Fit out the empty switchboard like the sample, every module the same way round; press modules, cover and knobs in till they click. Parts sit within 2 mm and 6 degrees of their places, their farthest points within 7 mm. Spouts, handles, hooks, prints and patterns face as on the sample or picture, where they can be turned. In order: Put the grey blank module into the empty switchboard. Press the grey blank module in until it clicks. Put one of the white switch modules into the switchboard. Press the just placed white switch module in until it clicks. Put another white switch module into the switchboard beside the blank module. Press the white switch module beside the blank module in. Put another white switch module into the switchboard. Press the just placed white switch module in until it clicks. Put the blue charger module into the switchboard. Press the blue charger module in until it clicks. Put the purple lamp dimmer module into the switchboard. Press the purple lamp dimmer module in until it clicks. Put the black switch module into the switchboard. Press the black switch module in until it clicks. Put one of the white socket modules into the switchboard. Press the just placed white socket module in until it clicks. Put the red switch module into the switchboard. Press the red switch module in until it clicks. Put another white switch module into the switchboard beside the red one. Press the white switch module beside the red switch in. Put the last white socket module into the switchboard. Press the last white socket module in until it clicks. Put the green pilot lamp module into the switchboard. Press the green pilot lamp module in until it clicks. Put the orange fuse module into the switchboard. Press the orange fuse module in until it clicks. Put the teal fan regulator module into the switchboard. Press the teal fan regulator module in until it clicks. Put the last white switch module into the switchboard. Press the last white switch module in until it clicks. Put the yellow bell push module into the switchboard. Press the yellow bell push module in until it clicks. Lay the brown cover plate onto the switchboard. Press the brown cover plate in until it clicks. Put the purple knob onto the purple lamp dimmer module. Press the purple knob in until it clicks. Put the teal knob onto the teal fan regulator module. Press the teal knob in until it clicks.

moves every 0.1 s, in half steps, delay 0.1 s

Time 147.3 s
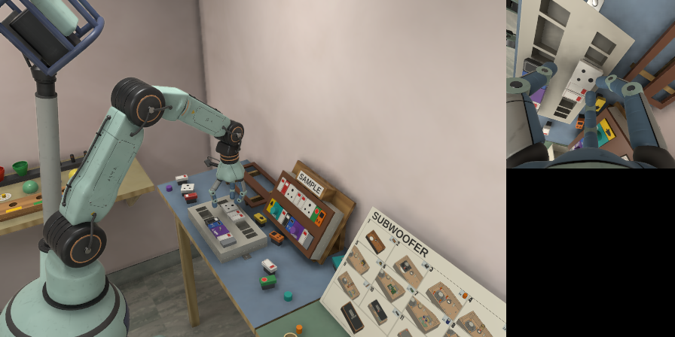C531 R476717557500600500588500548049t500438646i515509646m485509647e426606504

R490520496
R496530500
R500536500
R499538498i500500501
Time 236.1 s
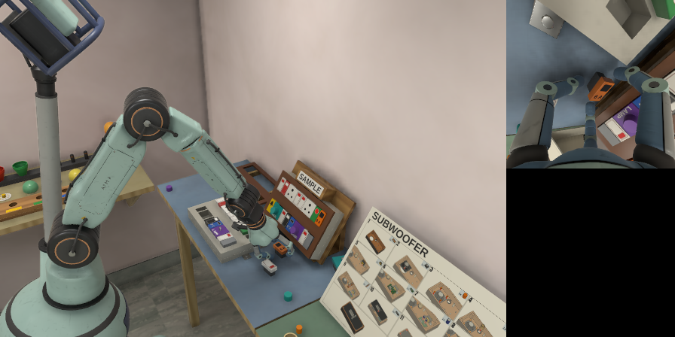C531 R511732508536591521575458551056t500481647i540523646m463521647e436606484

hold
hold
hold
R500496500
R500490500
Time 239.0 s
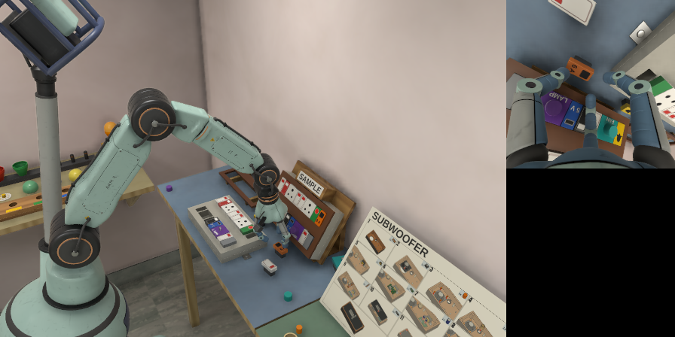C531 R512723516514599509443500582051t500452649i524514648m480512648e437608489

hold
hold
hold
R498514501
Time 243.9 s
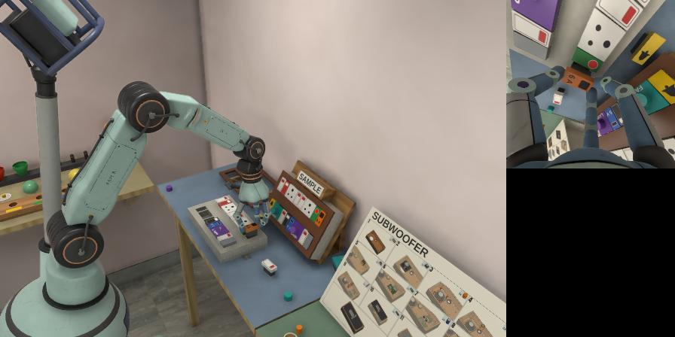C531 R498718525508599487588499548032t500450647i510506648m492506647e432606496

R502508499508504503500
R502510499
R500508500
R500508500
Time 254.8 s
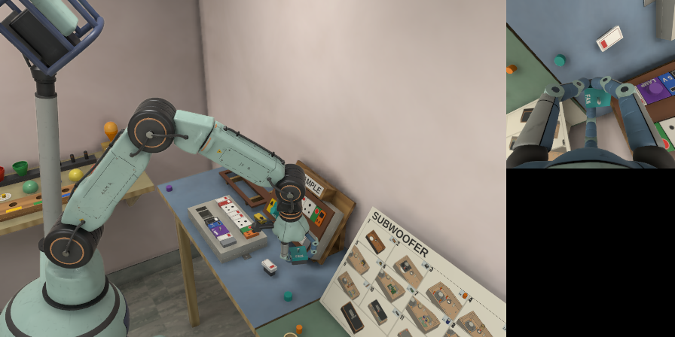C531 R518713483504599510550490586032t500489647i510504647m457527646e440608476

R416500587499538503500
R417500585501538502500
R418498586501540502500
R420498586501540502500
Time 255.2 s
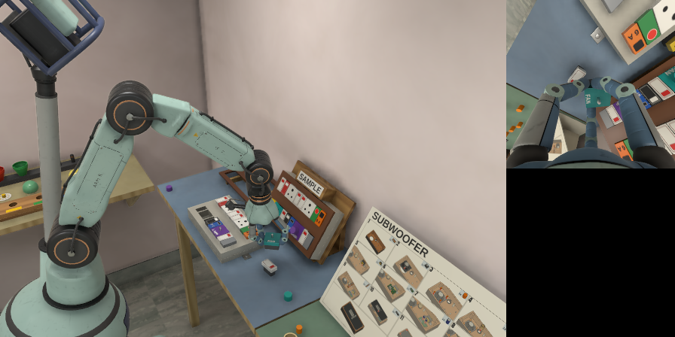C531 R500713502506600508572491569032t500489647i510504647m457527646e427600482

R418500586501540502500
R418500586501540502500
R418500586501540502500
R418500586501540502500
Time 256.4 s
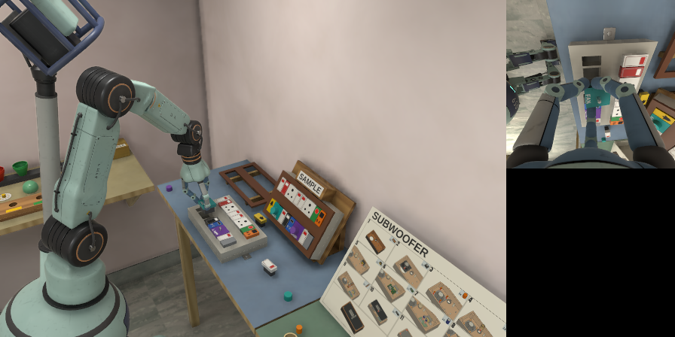C531 R450715555509600501599491494032t500489647i510504646m457527646e412597495

R499508503
hold
hold
hold
R499502498503498497500
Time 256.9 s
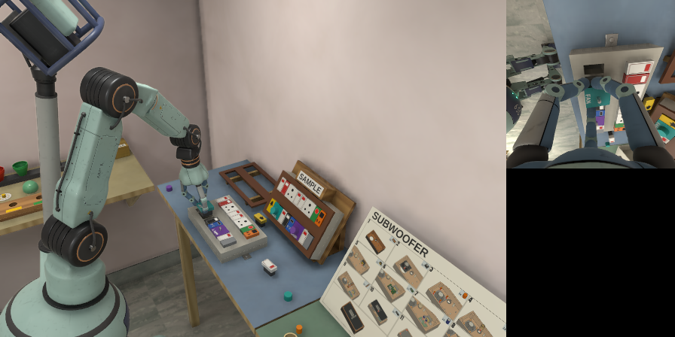C531 R449718556508600502599492492032t500489647i510504646m457527646e413598497

R496504500505498491500
R496506500
R497508499
R500508500
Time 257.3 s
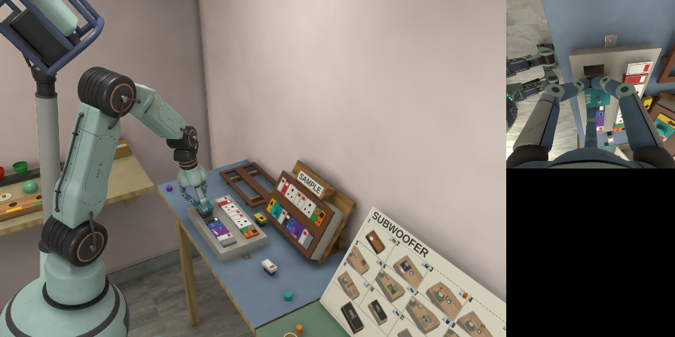C531 R449719556512599504599488492032t500489647i510504646m457527646e412597496

R500506500
R500504500
hold
hold
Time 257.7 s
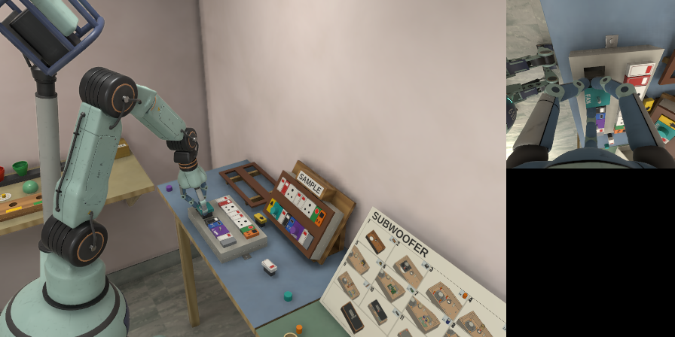C531 R449720556512599504599488492032t500489647i510504646m457527646e412597497

hold
R499514498502498499500
R499526498
R500516500
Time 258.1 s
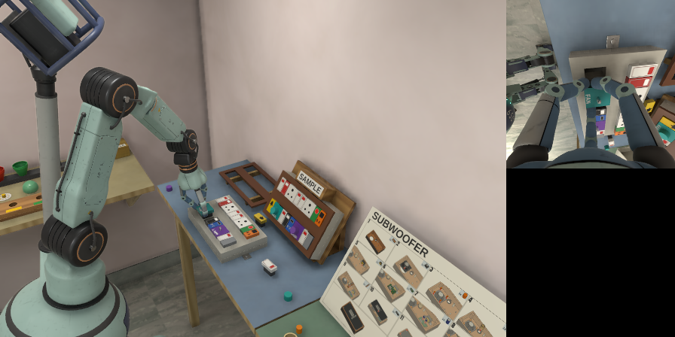C531 R449723556512599505599488493032t500489647i510503646m457526646e413598498

R503500501t500502499i498502501m502498500
Rt500503498i497503501m502496500
Ri496505501m504494500
Rt500505497i495506500m507492500
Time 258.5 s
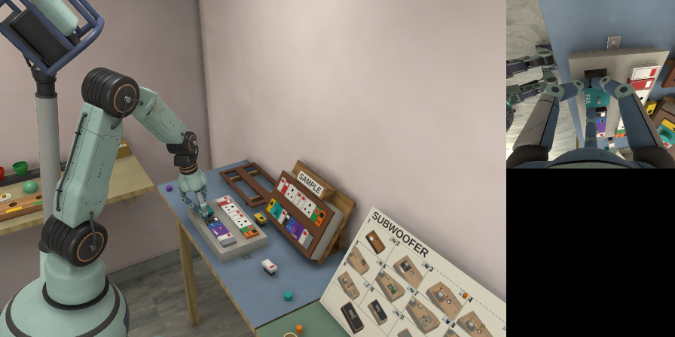C531 R449723556512599505599488493033t500489647i510504647m455527647e413598498

Rt500506497i495507500m510490500
Rt500495498i502508500m501496501
Rt500488498i507510500m497499501
R499500498t500487497i508509499m493502500
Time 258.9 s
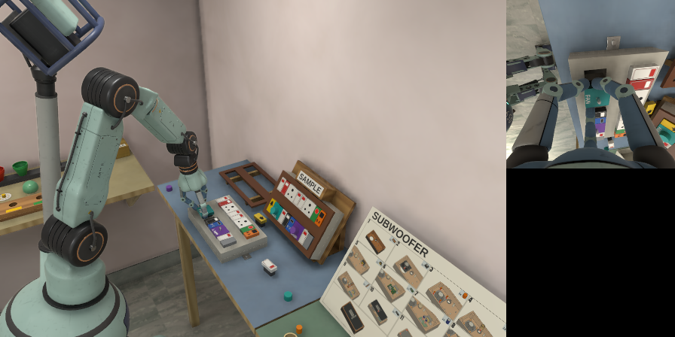C531 R449723556512599505599488493035t500488645i510506647m454526647e413598498

Rt500488500i509508499m491505499
Rt500499502i508503500m495505499
Rt500504503i503497501m500502499
Rt500506502i497495501
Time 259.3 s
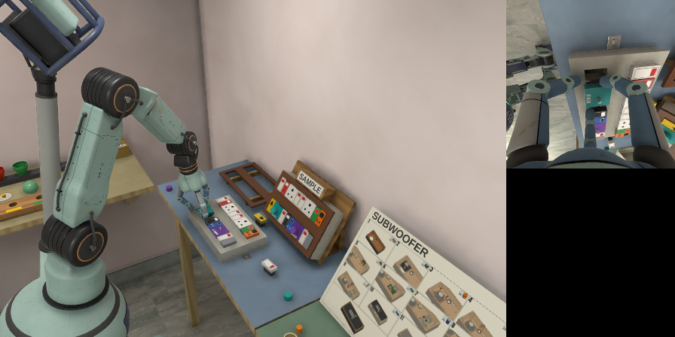C531 R449723556512599505599488493057t500476645i520513646m446530647e413598498

Rt500505501i495496500
Ri495498499
hold
hold
R499482503494500502500
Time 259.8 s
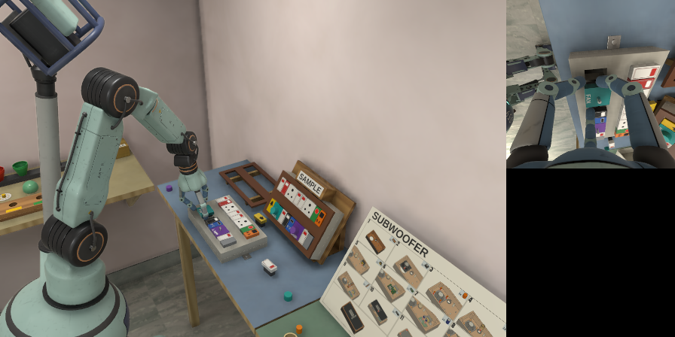C531 R449723556512599505599488493047t500483647i516509647m448529647e413598498

R501464502491498506500
R510468494490498508500
R522482485488498509500
R529494480486496508500
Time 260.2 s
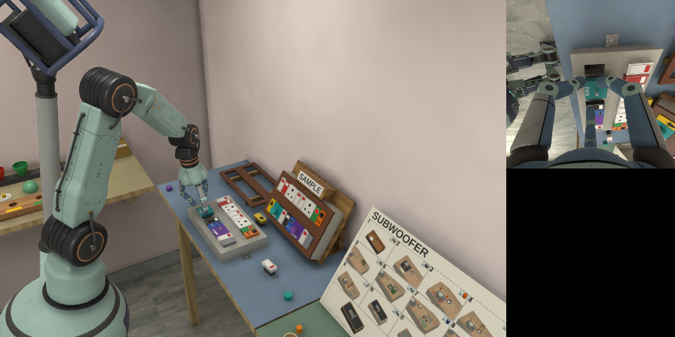C531 R449717555509600500599491495047t500483647i515509646m448529647e412598497

R527502481489496504500
R519512484493498503500
R510520492496498501500
R503528497500498500500
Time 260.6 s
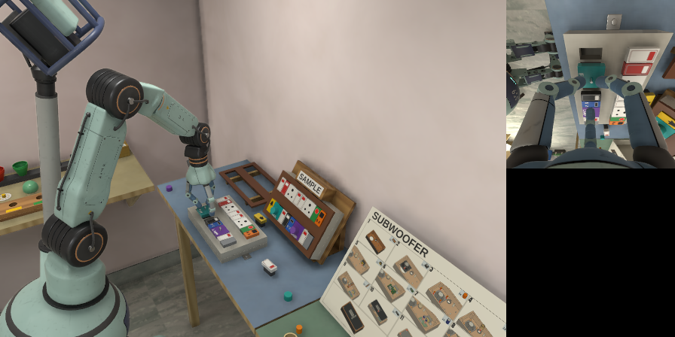C531 R455717551504600492600495497047t500483647i515509646m448529647e416599499

R500536500
R500538500
R502538499t500499500i500500501
R504540499t500497502i501499503
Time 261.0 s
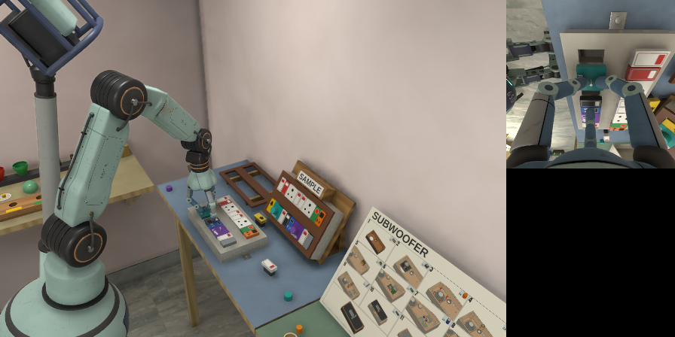C531 R455722551504600493600496498046t500484645i515509645m448529647e417601501

R504534499t500495504i501498504
R502508499t500494506i499496503
R502486499t500493506i499496503
R500482500
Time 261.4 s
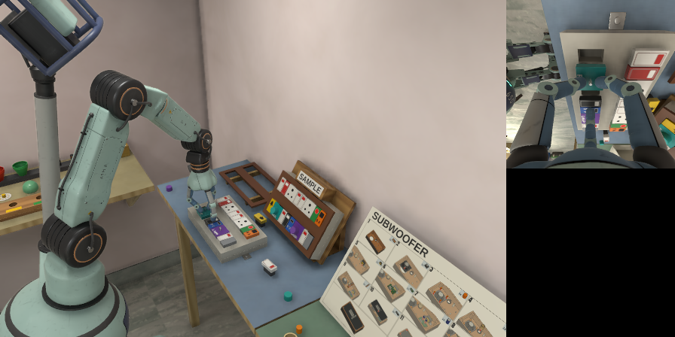C531 R455721551504600494600496498046t500483647i514508647m448529647e417600500

Rt500502497i501502499
Rt500505496i501503498
hold
Rt500492499m509495500
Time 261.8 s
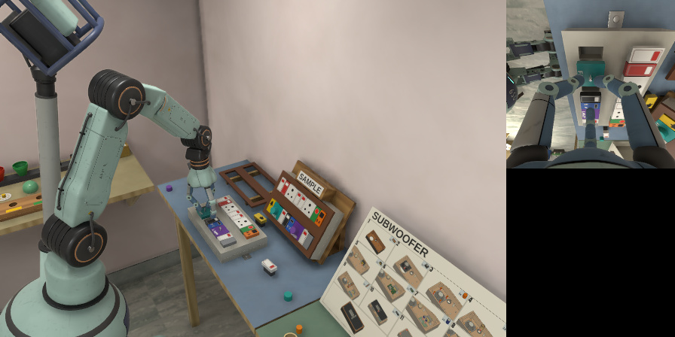C531 R455719551504600493600495498047t500482648i514507647m448529647e416600499

Rt500479501m519490501
Rt500473502m515492502
Rt500472501m514492502
Rt500475498m514492500
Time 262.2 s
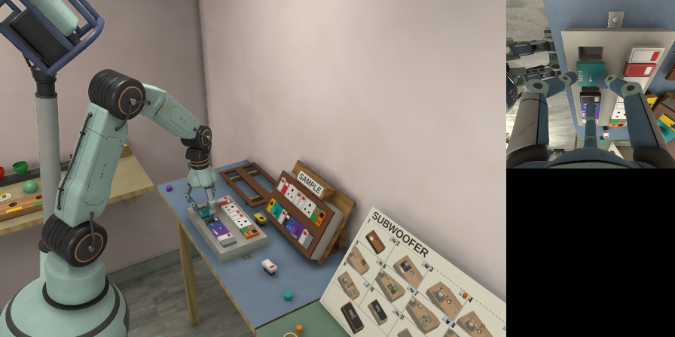C531 R455719551505600492600495498049t500464648i515508646m462522648e416600499

Rt500483498m515491499
Rm515491498
Rm511493498
Rm507496499
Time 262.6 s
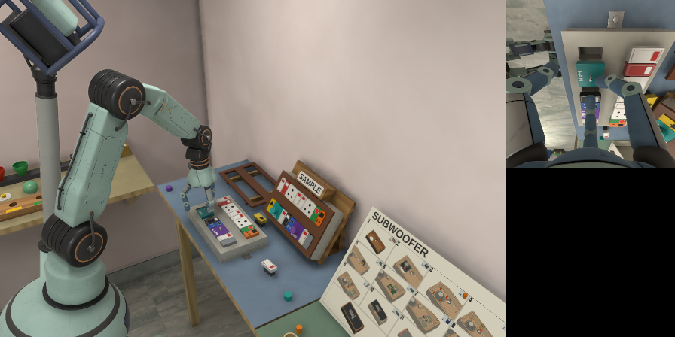C531 R455719551505600492600495498052t500439647i515508646m480511647e416600499

hold
hold
R512492487500506500500
R527486470500512500500
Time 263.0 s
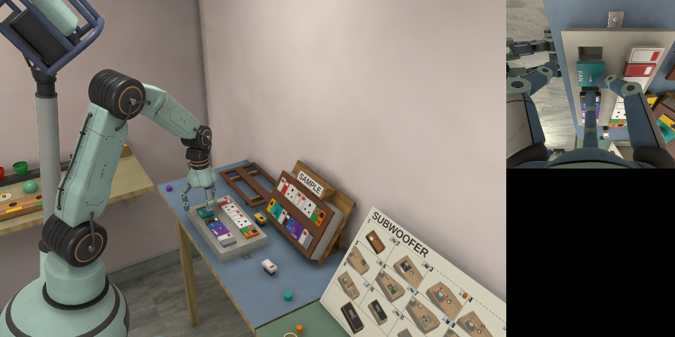C531 R455719551505600492600495498048t500438647i515508646m485509647e416600499

R547486445503522501500
R565492425503530501500
R576498414503536501500
R580500408503538501500
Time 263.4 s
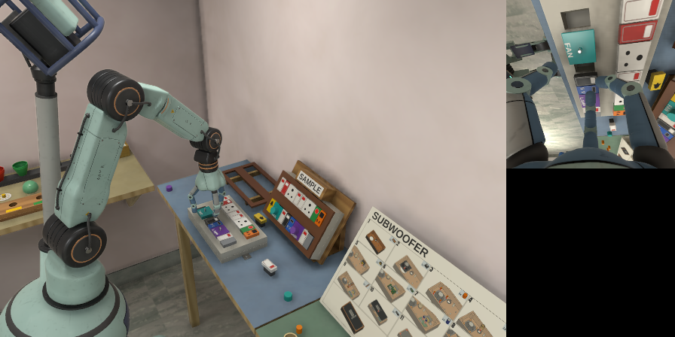C531 R464716540503600493598496483048t500438647i515508646m485509647e417598494

R580498408502538499500
R581498407502538499500
R581500407502538499500
R583500405502540499500
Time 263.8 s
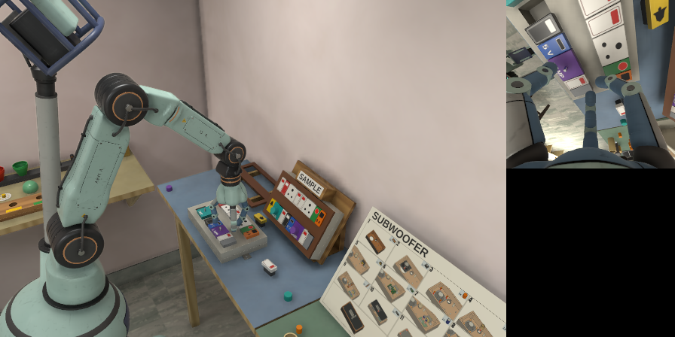C531 R482716520500600496590498456048t500438647i515508646m485509647e422599489

R580500408502538499500
R580502408504538499500
R576510414501536497500
R568520421501532497500
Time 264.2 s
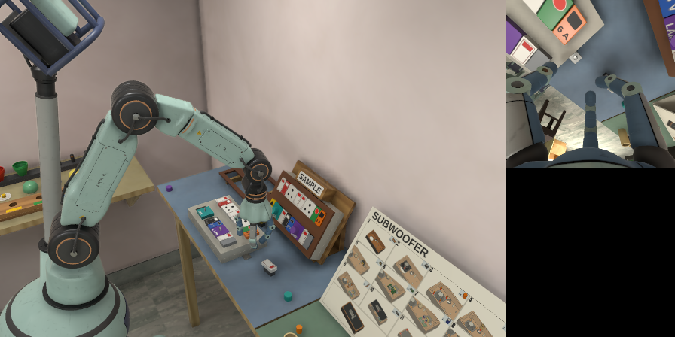C531 R499716500499600499573500432048t500438647i515508646m485509647e431603484

R546530447501522497500
R524532473499510498500
R510522492499504498500
R504508499
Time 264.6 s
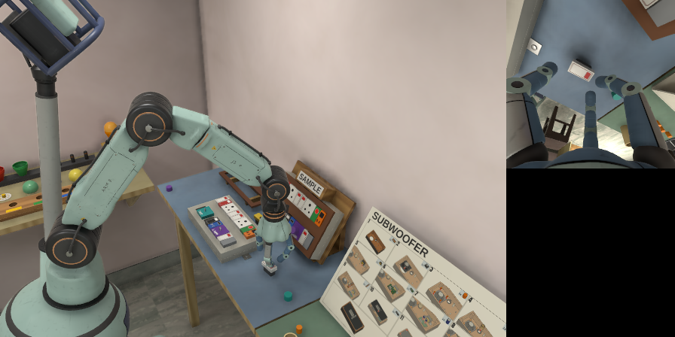C531 R509722487500600500561500420048t500438647i515508646m485509647e439608480

hold
hold
R500514500
R499526498
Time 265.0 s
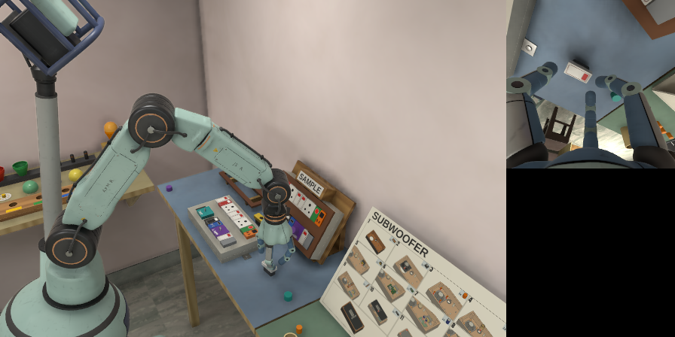C531 R510723487500600500560500420048t500438647i515508646m485509647e440608480

R499532498500502500500
R499528498
R500516500
R498506501
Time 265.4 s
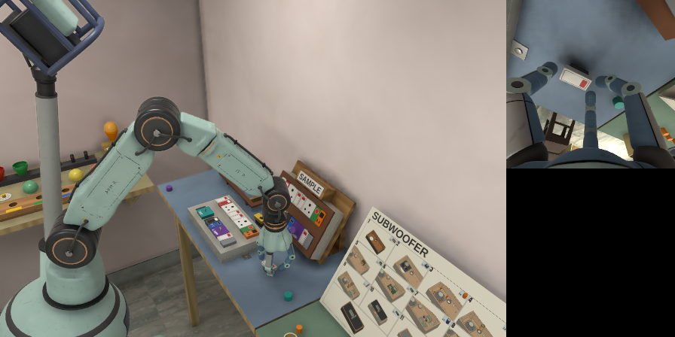C531 R510729487500600500559500420048t500438647i515508646m485509647e442611480

hold
R500500500
Rt500513500i494497500m506496500
hold
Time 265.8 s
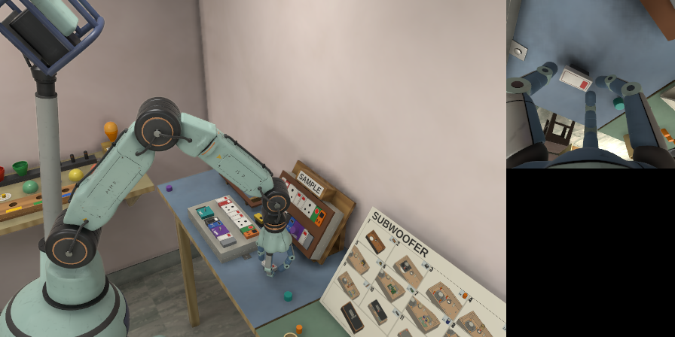C531 R510729487500600500559500420048t500439647i515508646m485508647e443611481

hold
Rt500505500i496498500m504498500
Rt500507499i495496499m506497498
Rt500510499i493495498m508495497
Rt500512499i493494497m508494496
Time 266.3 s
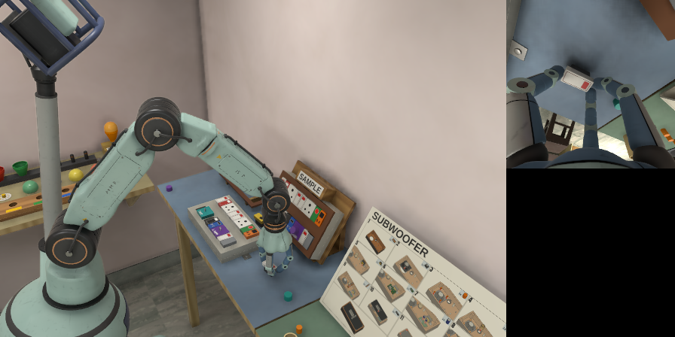C531 R510729487500600500559500420033t500449647i510506648m491507648e443611481

Rt500513499i493493496m508493496
Rt500514499i493492495m507492495
Rt500515498i493491493m506490494
hold
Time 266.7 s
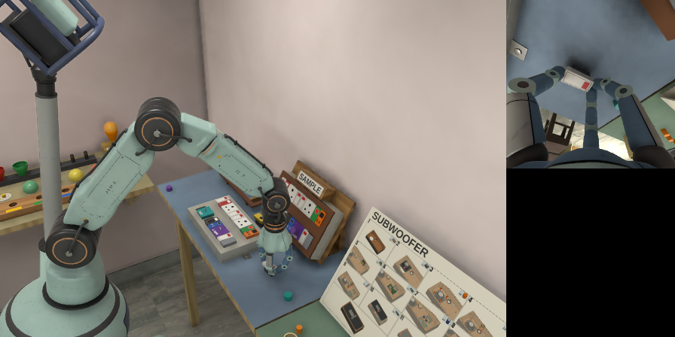C531 R510729487500600500559500420031t500450647i508506648m492506647e443611481

hold
hold
R500476500
R497450503500498500500
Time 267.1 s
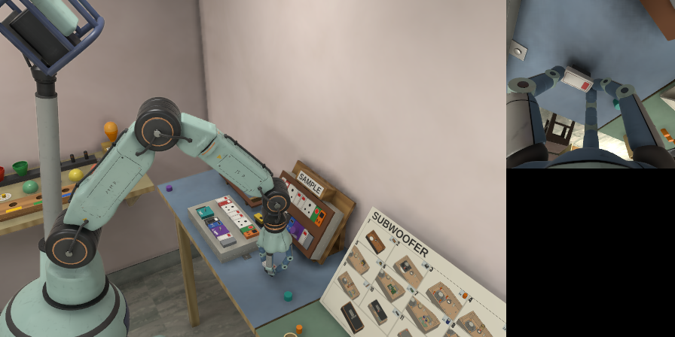C531 R510729487500600500559500420031t500450647i508506646m492506647e443611481

R486422514500490500500
R471406529500478500500
R443420553500460500500
R422450574501444502500
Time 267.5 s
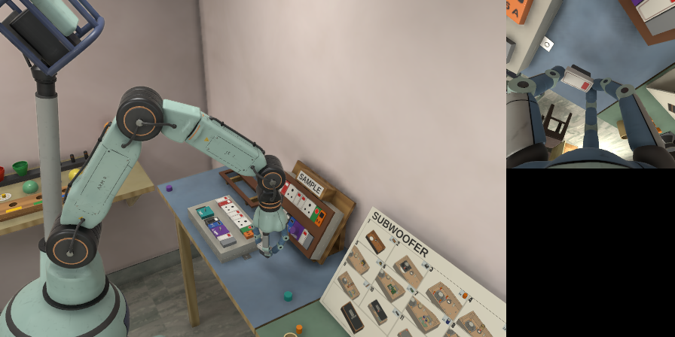C531 R505712491501600500569499427031t500450647i508506646m492506647e434604480

R413480584499436503500
R406494589499432503500
R408500588501432502500
R408502588503432501500
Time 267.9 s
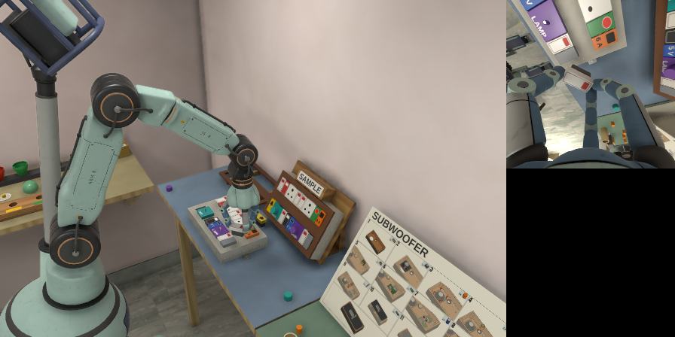C531 R486707510501600499594499467031t500450647i508506646m492506647e420597483

R404502590501430502500
R405502592501430502500
R410502594501430502500
R424504595501434502500
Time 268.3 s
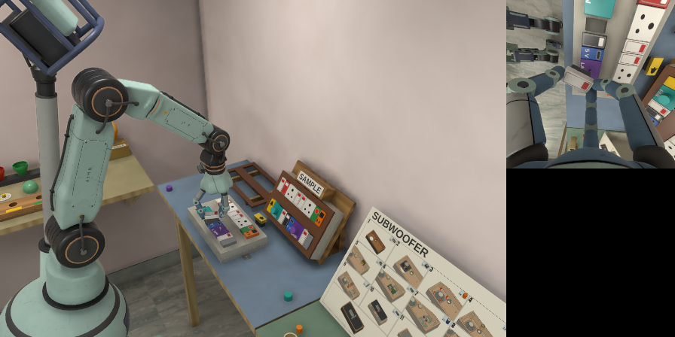C531 R466708529501600499598499518031t500450647i508506646m492506647e411594484

R472516586503450501500
R520534572503470503500
R530546542
R516548517500496500500
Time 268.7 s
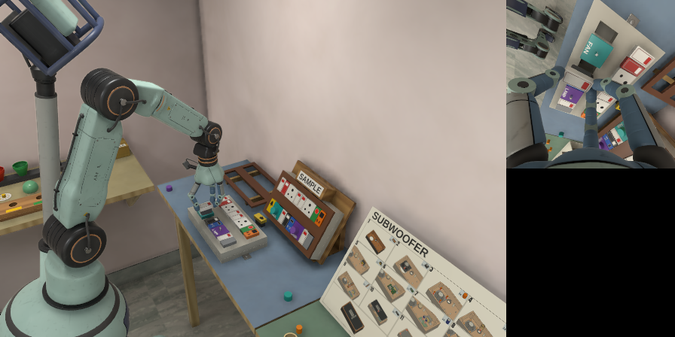C531 R462712546500600500588500548031t500450647i508506646m492506647e414597492

R503528503
R500510500
hold
hold
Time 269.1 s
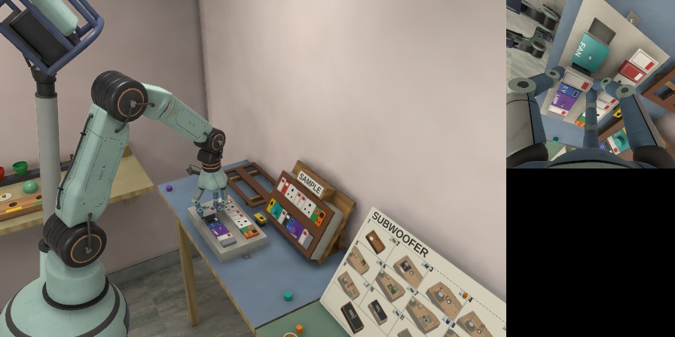C531 R463718547500600500587500548031t500450647i508506646m492506647e418600496

hold
R500504500502500499500
R500510500
R500512500
R500510500
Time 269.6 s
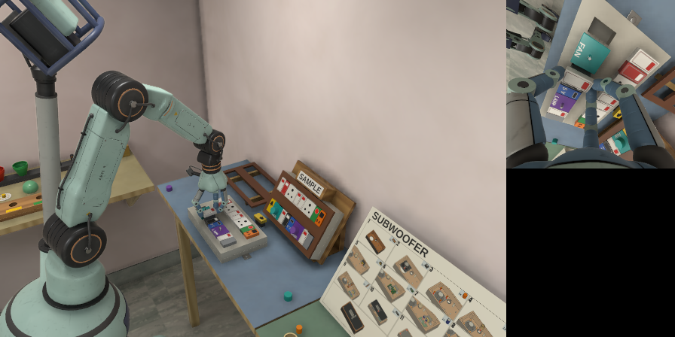C531 R463719547501600501587499548031t500450647i508506646m492506647e419600496

R500508500
R500508500
hold
hold
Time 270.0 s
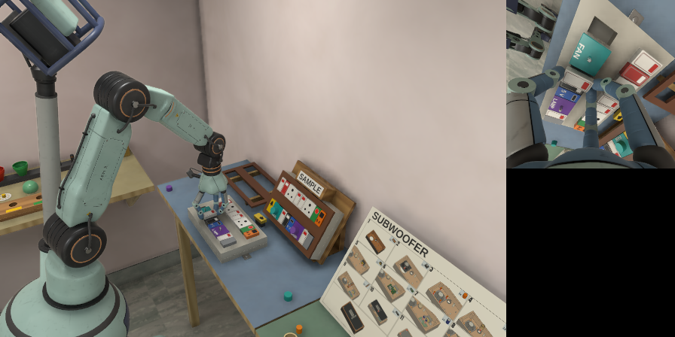C531 R464721547501600500587499548031t500450647i508506646m492506647e419600497

hold
R500516500499500498500
R500528500
R501518502
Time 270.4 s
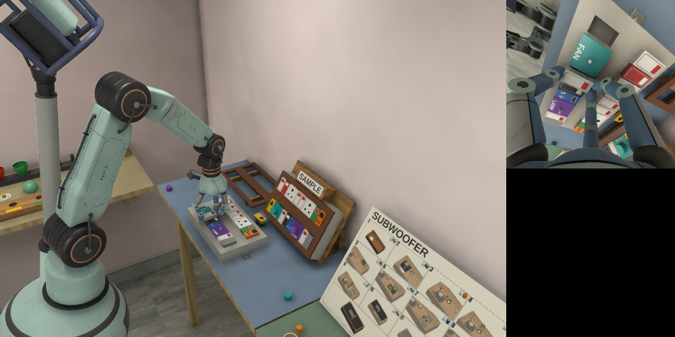C531 R463723547501600500587499549030t500450647i508506646m492505646e420601498

R500502500t500503500i502499502m498499501
R500500500t500505500i503499503m497499502
Rt500507500i503499503m496499502
Rt500510499i503497501m496497501
Rt500512499i502496500m496496500
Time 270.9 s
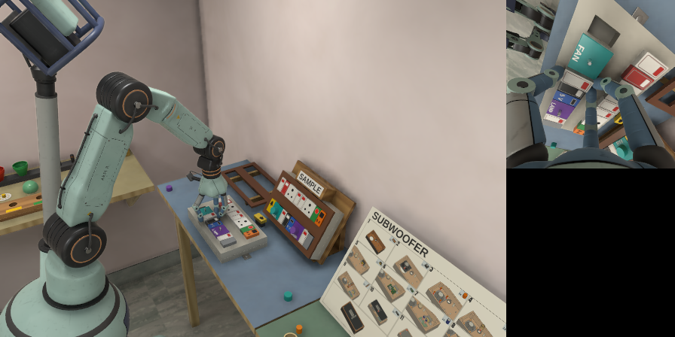C531 R463723547501600500587499548033t500449647i509506648m491506647e420601498

Rt500495501i506500501m491501501
Rt500484500i509501501m487503500
Rt500477498i511503501m488503500
R500500500t500484498i510504500m490505499
Rt500500499i503503500m501502500
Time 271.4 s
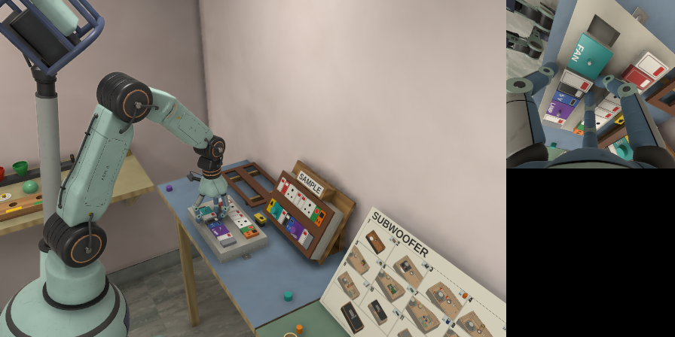C531 R464723547501600500587499548053t500435647i516507649m481508647e421601498

Rt500508501i497501499m505500500
Rt500508501i495499499m507498500
Ri496498498
Rt500502500
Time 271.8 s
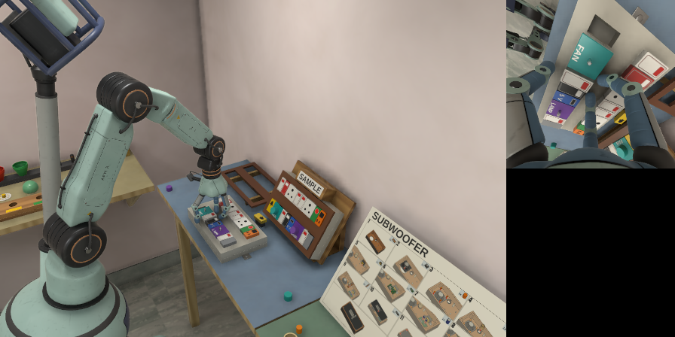C531 R464723547501600500587499548053t500436647i517510648m483510647e421601498

hold
Rt500501500
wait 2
R500480500500514500500
R500462500500534500500
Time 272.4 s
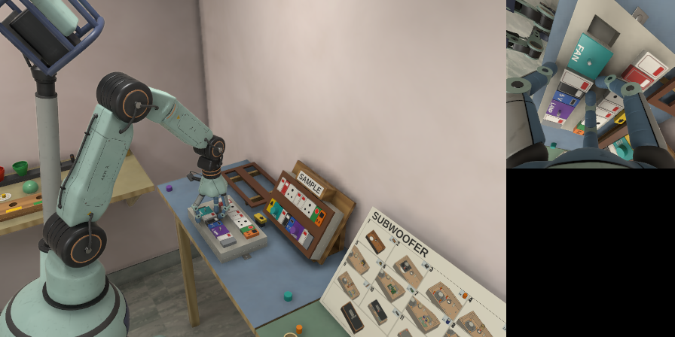C531 R464723547501600500588499547048t500438647i515508647m485509647e420601498

R490464497501566502500
R479480496501594502500
R473494496501606502500
R470504495501606502500
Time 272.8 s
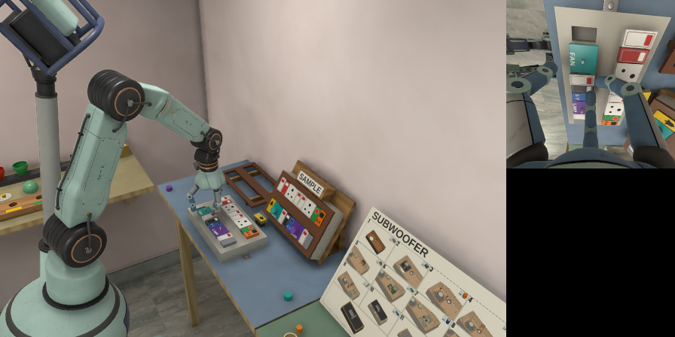C531 R461717546501600500600499495048t500438647i515508647m485509647e417599495

R479512496500586500500
R490518497500558500500
R496530500500530500500
R500538500
